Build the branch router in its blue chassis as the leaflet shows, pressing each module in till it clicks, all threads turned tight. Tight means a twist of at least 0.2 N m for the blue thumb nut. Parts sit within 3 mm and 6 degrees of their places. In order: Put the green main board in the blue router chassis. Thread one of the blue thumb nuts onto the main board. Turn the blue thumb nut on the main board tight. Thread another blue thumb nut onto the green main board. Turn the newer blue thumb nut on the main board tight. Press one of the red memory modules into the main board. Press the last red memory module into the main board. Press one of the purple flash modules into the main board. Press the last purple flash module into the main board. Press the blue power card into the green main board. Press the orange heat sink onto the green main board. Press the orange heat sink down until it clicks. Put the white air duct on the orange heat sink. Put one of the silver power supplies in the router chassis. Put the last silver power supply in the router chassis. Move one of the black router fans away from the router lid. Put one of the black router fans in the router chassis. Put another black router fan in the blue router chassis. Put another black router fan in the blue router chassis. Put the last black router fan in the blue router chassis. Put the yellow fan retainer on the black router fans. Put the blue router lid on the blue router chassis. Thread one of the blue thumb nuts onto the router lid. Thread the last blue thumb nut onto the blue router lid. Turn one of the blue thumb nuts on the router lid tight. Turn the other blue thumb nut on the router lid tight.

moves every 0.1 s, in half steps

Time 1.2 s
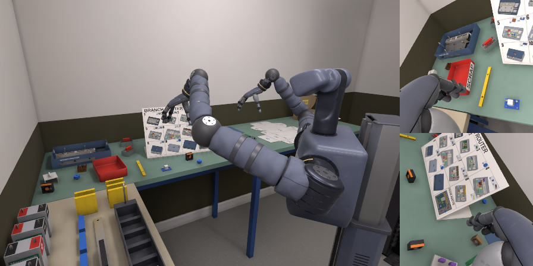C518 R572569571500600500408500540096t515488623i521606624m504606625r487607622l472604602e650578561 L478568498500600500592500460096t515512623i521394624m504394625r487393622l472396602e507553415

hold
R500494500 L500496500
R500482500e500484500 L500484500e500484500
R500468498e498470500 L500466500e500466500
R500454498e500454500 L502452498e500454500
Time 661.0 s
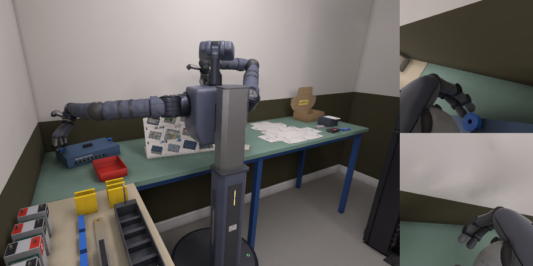C518 R506555644500600500507500600030t515524624i524569625m506569625r490540566l479539560e584511633 L318616533500600500518500598023t515472625i524435626m506434626r490460566l479461560e385559506

L500500496502548500500i500506499m500506499
L500500498500570500500i500501499m500506499
L500500498500590500500t500492498i499503499m500502499
L502498500500604500500t500480495i499506498m500504498r500499498l500500498
L502498500500610500500t501470490i498512496m500509495r500500497e534482402
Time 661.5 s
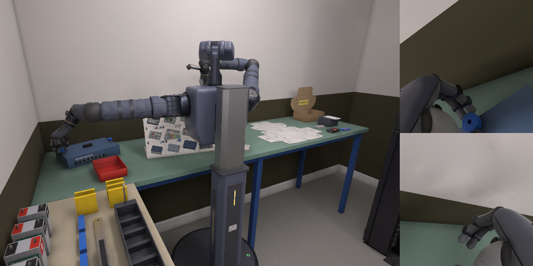C518 R506555644500600500507500600030t515524624i524569625m506569625r490540566l479539560e584511633 L318616532500600500576500565019t516472624i524438625m506438625r490460565l479461559e389556487

Re500502498 L502498498502612500500t501470489i498514495m500512495l501500497e540490408
L500498498502608500500i498515495m499512494r500500497
L500500498502604500500m499513494r500500497l501499497
L500498498500592500500
L500498498500578500500t500473490r500500497l500500498
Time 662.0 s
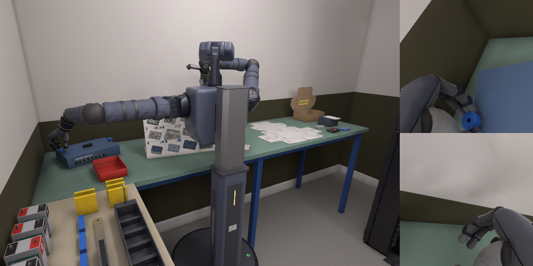C518 R506555644500600500507500600030t515524624i524569625m506569625r490540566l479539560e584512633 L319616532500600499597500475017t517469624i525438625m506437625r491460561l479460555e398553469

L500498498502572500500l500500498
L500498496502570498500r499499497l500500498
L500498496502570500500
L500500498500570500500l500499498
L500500498500572500500
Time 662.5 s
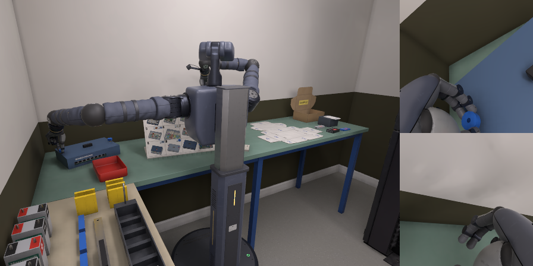C518 R506555644500600500507500600030t515524624i524569625m506569625r490540566l479539560e584512633 L318616532500600499562500421017t516469624i525438625m506437625r490459558l479460553e397554470

L500500498500580498500r500499499
L500498498500582498500
L500498498502558500500r500499499l500499499
L500498498502526500500
hold
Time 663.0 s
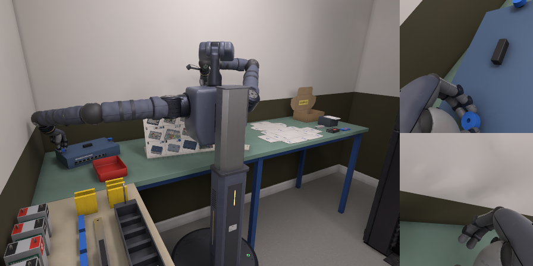C518 R506555644500600500507500600030t515524624i524569625m506569625r490540566l479539560e584512633 L318616532499600500511500401017t515469624i525438625m506436625r490458556l478459551e391556482

L500498498
Lt501477492i497513495m500512495r500499500
L500498498500490500500t500490497i499505498m500505498
L500498498500478500500t500501500i500499500m500499500r500501500
L500498498500456500500t500502500i500498500m499498500r500501500
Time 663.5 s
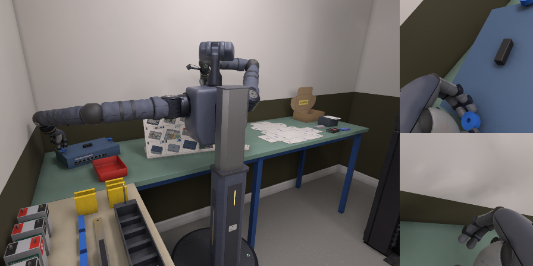C518 R506555644500600500507500600030t515524624i524569625m506569625r490540566l479539560e584512633 L318616532500600500522500402020t514471624i525437625m507434626r490458556l478459551e392555480

L500500498498434498500t501503500i500497500m500498500
L500500498500426500500t501504500i500496500m500497500e525498450
L500500500500428500500i499496500m500497500r500500503l500501503
L500498500500430500500i498497500r500501503
L500498502500430500500t500501500m500500499r500501507l501502506
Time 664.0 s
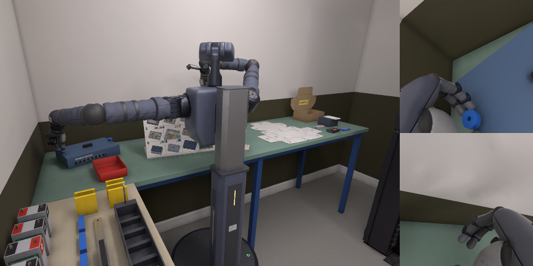C518 R506555644500600500507500600030t515524624i524569625m506569625r490540566l479539560e584512633 L319616532500600499577499436029t515475624i524431625m506430626r490459559l478460553e398554469

L500500502502430500500i499500500m500501500l500500504e503496492
L500500500502430500500i500501500m500501500l500500502
L500498500500424500500r500500502l500500502
L500500500498412500500r500500502
L498500502500402502500r500500502
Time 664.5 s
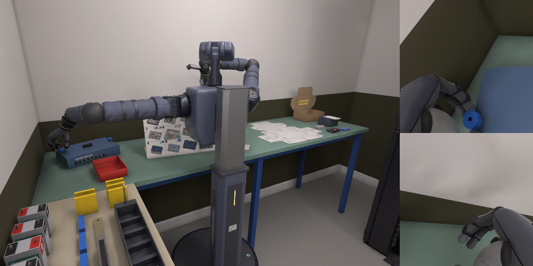C518 R506555644500600500507500600030t515524624i524569625m506569625r490540566l479539560e584512633 L319616532500600500600500503028t515475624i524432625m506431625r490460565l478460558e397553471

L498500502500396502500l501500501
L498500500498390500500r500500501l501500501
L500500500498386498500
L502502500500386498500
L502502500500386498500e471512610
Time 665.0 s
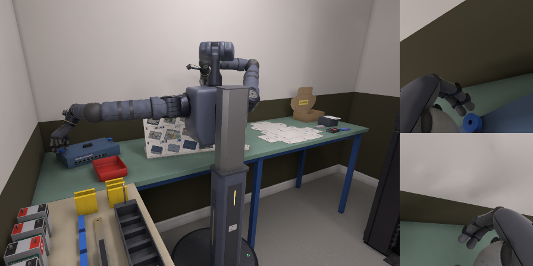C518 R506555644500600500507500600030t515524624i524569625m506569625r490540566l479539560e584512633 L318616532499600501551499586029t515475624i524432625m506431625r490460566l479461559e387557492

L502500500498398498500
L502496502498438500500
hold
L502500500500496498500
hold
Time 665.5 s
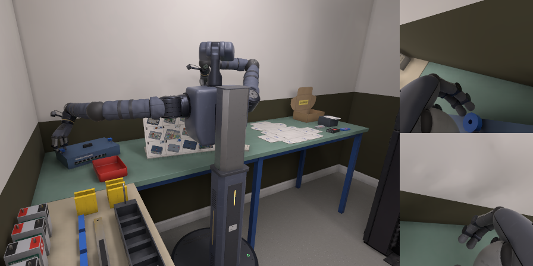C518 R506555644500600500507500600030t515524624i524569625m506569625r490540566l479539560e584512633 L319616532500600500514500599029t515475624i524432625m506431625r490460566l479461559e384559507

L500500500500500500500
hold
hold
L500500498500512500500t500495500i500505500m500505500
L500500498500526500500
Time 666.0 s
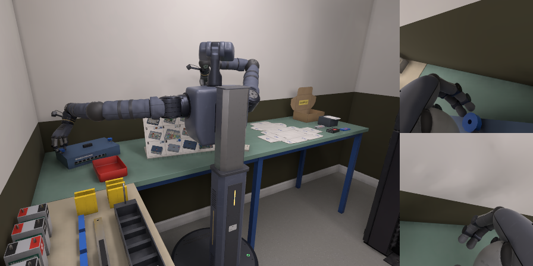C518 R506555644500600500507500600030t515524624i524569625m506569625r490540566l479539560e584512633 L318616532500600500520500598025t515474624i524434626m506434626r490460566l479461559e384559506

L500500500500548500500t500495500i500506500m500505500
L500498500500568500500t500501500i500506500m500506500
L500500498500590500500t499499500i500501500m500501500
L500500498502604500500t500488497i499505498m500505498r500500499
L502500500502610500500t501476493i498508497m500508496r500500497l500500497
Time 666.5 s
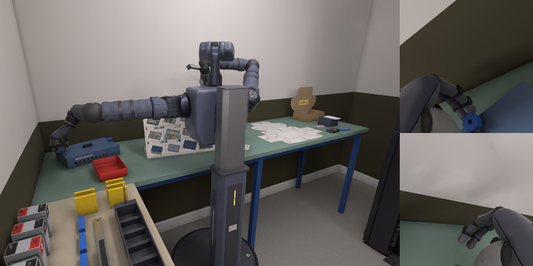C518 R506555644500600500507500600030t515524624i524569625m506569625r490540566l479539560e584512633 L318616532500600500582500557019t516472625i524438625m506438625r490460566l479461559e389556487

L502500500500612500500t502469488i498513495m499512494
L502498500500608500500t501471489r500500497
L500498498502602500500i498515495m499514494r500500497l501499498e532492440
L500498498502592500500l501499498
L500498498502580500500r500500497l500499498
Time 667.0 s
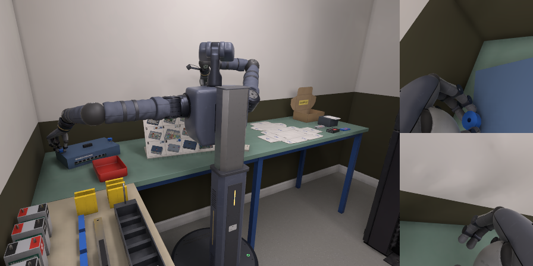C518 R506555644500600500507500600030t515524624i524569625m506569625r490540566l479539560e584512633 L318617532500600500595500468016t516469624i525437626m505438625r490460561l479460555e398553469

L500498500500572500500
L500498498500568498500i497516494m501513494r500500497l500500498
L500498498502568498500
L500498498502570498500r500499498l500499498
L502498498500574500500
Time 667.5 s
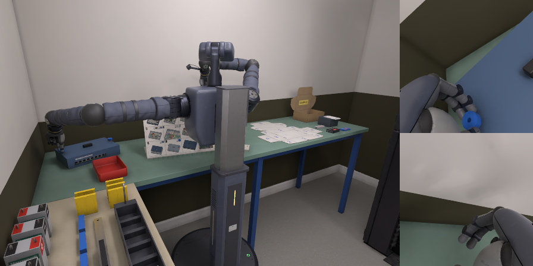C518 R506555644500600500507500600030t515524624i524569625m506569625r490540566l479539560e584512633 L318617532500600500556500417016t516469624i525437625m506438625r491459558l479459552e397554470

L502498498500580500500
L502498500500582498500r499499499l500500499
L502498500500558498500
hold
Lr500499499
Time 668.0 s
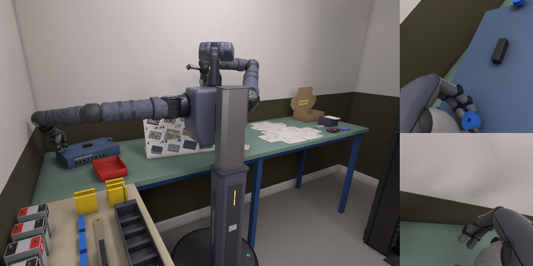C518 R506555644500600500507500600030t515524624i524569625m506569625r490540566l479539560e584512633 L318617532500600500512500401016t515469624i525438625m506438625r490458557l478459551e391556482

hold
Lt503477492i497513496m500512495
L502496498500492500500t501490497i499506498m500505498
L502498498500480500500t500501500i500499500m500499500r500501500
L502498498500456498500t500502500i500498500m500498500
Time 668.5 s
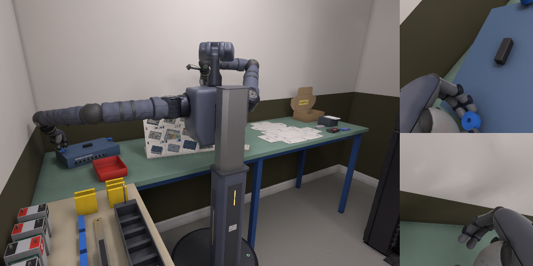C518 R506555644500600500507500600030t515524624i524569625m506569625r490540566l479539560e584512633 L318617532500600500522500402019t514471624i525436625m506436626r490458556l478459551e392556480

L502498498500434498500t501503500i500497500m500498500
Re500500502 L500500498500426500500t501504500i500496500m500497500e529498448
L500500498500428502500i499496500m500497499r500501502l500501503
L500500500502430500500r500501506
L500500502500430500500i499499500r500501505l501502506
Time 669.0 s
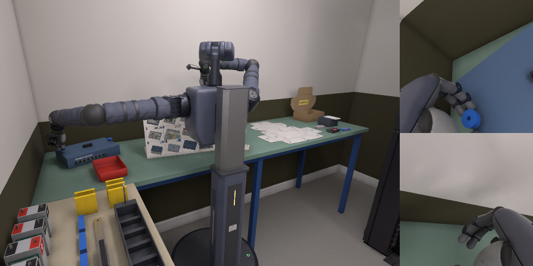C518 R506555644500600500507500600030t515524624i524569625m506569625r490540566l479539560e584512633 L319617532500600500577500436028t515475624i525431626m506431625r490460560l478460554e398554468

L500498502500430500500i499500500l500500504
L500498502500428500500r500500502l500500503
L498498500500424500500r500500502l500500502
L498500500500414500500m500501500r500500502
L498500500500404502500r500500502
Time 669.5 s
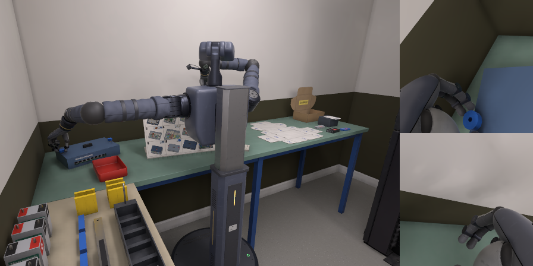C518 R506555644500600500507500600030t515524624i524569625m506569625r490540566l479539560e584512633 L319616532501600500600499502028t515475624i524431626m506431625r490460564l478460558e396553471

L500500502500394502500r500500502l501500501
L500500502500388500500r500500502
L500500502500386500500
L500502500498388498500l500501501
L500502500498388498500e468514616
